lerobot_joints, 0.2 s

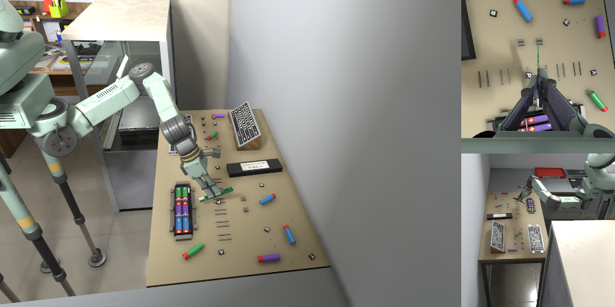R joints -40 107 83 116 95 74 -76, 736 -186 876, 44 -16 -88, -10 -99 13, 1. Torso joints 561. Base. Camera 675 -835 1554, 13 77 -62, 99 -12 6
{"j1.pos": -40.5, "j2.pos": 107.2, "j3.pos": 82.9, "j4.pos": 115.7, "j5.pos": 95.3, "j6.pos": 73.5, "j7.pos": -75.6, "grip.pos": 1, "t1.pos": 560.7, "forward.pos": 0.0, "left.pos": 0.0, "turn_left.pos": 0.0}

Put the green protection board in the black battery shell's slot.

{"j1.pos": -40.8, "j2.pos": 107.9, "j3.pos": 82.3, "j4.pos": 116.6, "j5.pos": 91.7, "j6.pos": 74.5, "j7.pos": -56.9, "grip.pos": 0, "t1.pos": 560.6, "forward.pos": 0.0, "left.pos": 0.0, "turn_left.pos": 0.0}
